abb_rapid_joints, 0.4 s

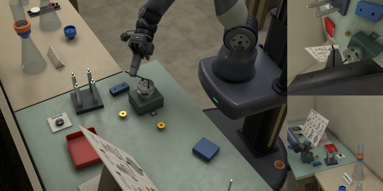R joints 33 31 116 78 64 -46, 451 -24 139, 55 69 -47, -38 -30 -87, 3. Torso joints 420. Base. Camera 741 886 1009, -24 -66 -72, -93 36 -2
MoveAbsJ [33.5,30.9,115.8,77.6,63.8,-46.3], vmax, fine, tool0;
g_MoveTo 3.2;
Set_torso [420.4];
Set_base [0.0,0.0,0.0];

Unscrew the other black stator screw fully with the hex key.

MoveAbsJ [32.0,34.0,109.7,70.9,68.6,-44.2], vmax, fine, tool0;
g_MoveTo 0.0;
Set_base [0.0,0.1,0.0];
